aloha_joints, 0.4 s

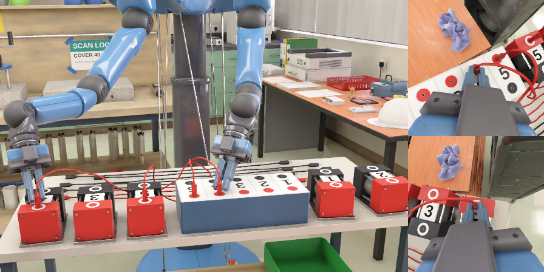R joints 30 52 44 32 -71 -54, 760 -482 953, 60 22 -77, 34 -94 0, 13. L joints -16 43 61 14 -67 -20, 763 -31 951, 51 -37 -77, -57 -82 1, 13. Torso joints 657. Base. Camera 1793 -228 1399, -95 14 -29, 15 99 -1
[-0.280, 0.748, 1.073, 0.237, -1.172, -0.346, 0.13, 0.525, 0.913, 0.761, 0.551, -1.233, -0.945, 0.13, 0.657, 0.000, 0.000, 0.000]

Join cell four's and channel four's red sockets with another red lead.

[-0.283, 0.744, 1.082, 0.235, -1.168, -0.345, 0.29, 0.525, 0.917, 0.755, 0.547, -1.238, -0.942, 0.30, 0.657, 0.000, 0.000, 0.000]
